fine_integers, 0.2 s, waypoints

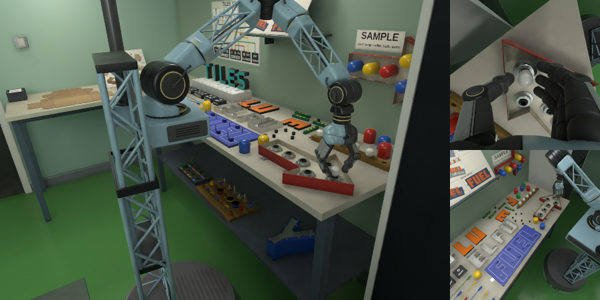R 588 -292 79, 0 0 -100, -90 44 0, 42, tips 0 -34 176, 30 31 178, 0 32 178, -30 31 178. Camera -162 -1074 630, 34 84 -42, 92 -39 -4
58841,-29233,7945,16570,-26629,14,4241,0,-3393,17593,3034,3071,17768,0,3178,17834,-3034,3093,17800

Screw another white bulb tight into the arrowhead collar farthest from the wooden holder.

61153,-28407,11411,19419,-24641,35,4213,0,-3439,17601,3034,3029,17786,0,3204,17822,-3034,3012,17759
